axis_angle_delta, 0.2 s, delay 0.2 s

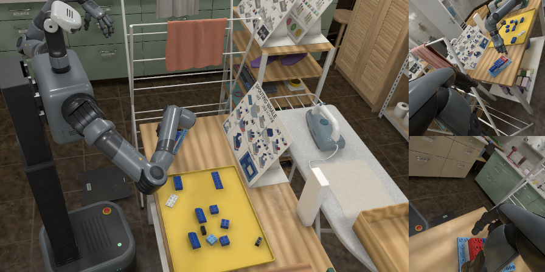R 422 -80 890, -2 3 -100, -25 97 3, 33, tips 17 10 124, 26 75 125, 6 44 75, -13 40 67. L 280 410 1205, 0 0 -100, -66 75 0, 96, tips 17 13 122, 29 -106 123, 6 -107 125, -18 -107 121. Base. Camera -72 -1281 2129, 37 63 -68, 89 -44 7

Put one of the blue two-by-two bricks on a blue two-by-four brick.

right position: 0.3 -6.4 -0.3; rotation: -0.03 0.00 -1.00 25.7; gripper: 2.7; thumb: 0.0 0.8 0.0; index: 0.0 0.1 0.0; middle: 0.0 -0.1 0.0; ring: 0.0 0.1 0.0
left position: 0.0 0.1 -0.1
base: 0.0 0.0 0.0
